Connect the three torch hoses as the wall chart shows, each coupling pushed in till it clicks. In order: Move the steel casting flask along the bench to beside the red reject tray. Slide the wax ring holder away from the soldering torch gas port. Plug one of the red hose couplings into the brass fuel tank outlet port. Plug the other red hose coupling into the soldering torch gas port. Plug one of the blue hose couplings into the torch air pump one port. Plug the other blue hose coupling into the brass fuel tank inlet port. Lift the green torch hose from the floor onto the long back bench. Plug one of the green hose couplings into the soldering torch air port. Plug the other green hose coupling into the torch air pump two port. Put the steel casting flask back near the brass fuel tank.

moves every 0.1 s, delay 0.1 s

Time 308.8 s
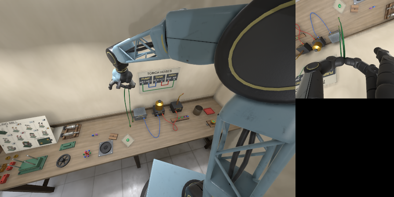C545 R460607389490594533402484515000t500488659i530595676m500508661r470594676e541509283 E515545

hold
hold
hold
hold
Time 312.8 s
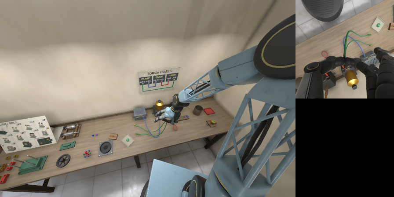C545 R543681363482598507405481526000t500488659i530595676m500508661r470594676e575515298 E515545

R529533495496501501500
R526534496497501501500
R525536497497501500500
R523537497497501500500
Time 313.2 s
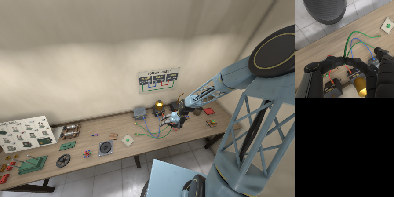C545 R555695361481598502406481528000t500488659i530595676m500508661r470594676e586524309 E515545

R523538498497501500500
R523538499497501500500
R522538498497500500500
R521538498497500500500
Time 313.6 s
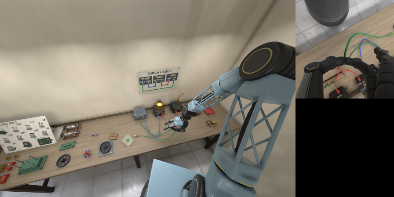C544 R565712360480598497406482530000t500488659i530595676m500508661r470594676e595536321 E515545

R522537498497501500500
R522537498498501500500
R522537498499500500500
R521536498499500500500
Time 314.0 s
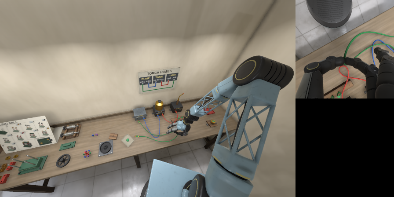C545 R574728359479598493407482531000t500488659i530595676m500508661r470594676e604549331 E515545

R517533498
R513529499
R507525499
R504521499
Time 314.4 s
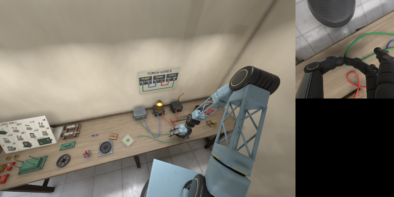C545 R581742358479597492407482532000t500488659i530595676m500508661r470594676e611562337 E515545

R502516500
R501511500
R499506500
hold
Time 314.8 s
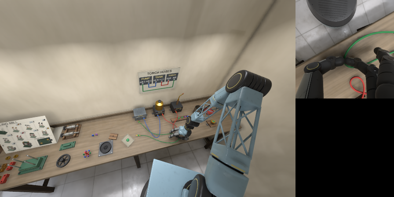C545 R582749358479598492407483532000t500488659i530595676m500508661r470594676e613569341 E515545

hold
hold
hold
hold
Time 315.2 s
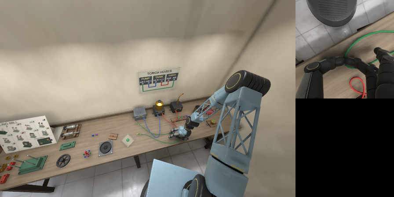C545 R581749358479598493407483532000t500488659i530595676m500508661r470594676e612569341 E515545

hold
hold
hold
hold
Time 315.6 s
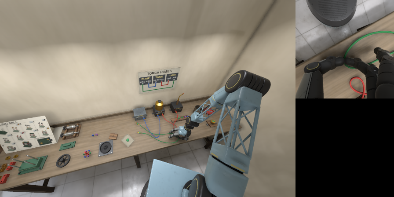C545 R581749358479598493407483532000t500488659i530595676m500508661r470594676e612569341 E515545

hold
hold
hold
hold
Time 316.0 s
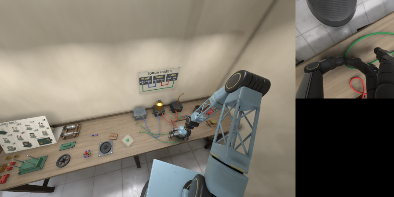C545 R581749358479598493407483532000t500488659i530595676m500508661r470594676e612569341 E515545

hold
hold
hold
hold
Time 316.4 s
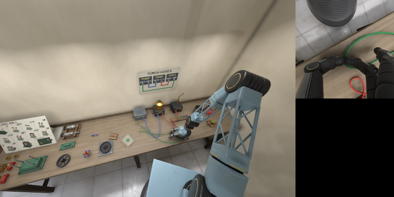C545 R581749358479598493407483532000t500488659i530595676m500508661r470594676e612569341 E515545

hold
hold
hold
hold
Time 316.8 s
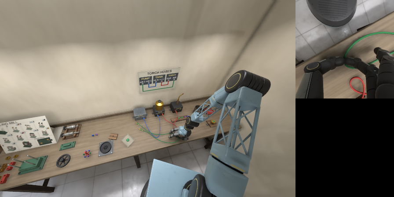C545 R581749358479598493407483532000t500488659i530595676m500508661r470594676e612569341 E515545

hold
hold
hold
hold
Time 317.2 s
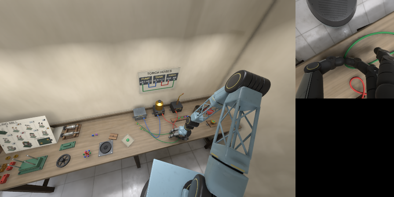C545 R581749358479598493407483532000t500488659i530595676m500508661r470594676e612569341 E515545

hold
hold
hold
hold
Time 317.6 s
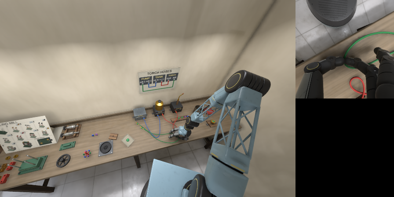C545 R581749358479598493407483532000t500488659i530595676m500508661r470594676e612569341 E515545

hold
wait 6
Rt500512492i500501500m500481487r500502500
Rt500504495i500511495m500492492r500511495
Rt500493498i500517491m500507497r500521488
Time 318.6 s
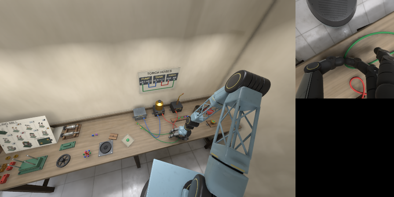C545 R581749358479598493407483532000t500488659i530595676m500508661r470595676e612569341 E515545

Rt500488499i500523485m500514499r500522486
Rt500487501i500519486m500516501r500516489
Rt500492501i500513490m500510502r500512491
hold
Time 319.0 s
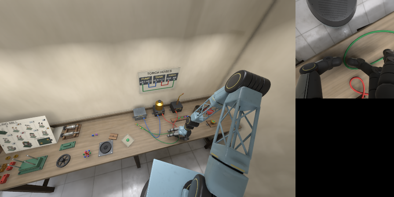C545 R581749358479598493407483532017t500479658i530618662m500519660r470618663e612569341 E515545

hold
hold
hold
hold
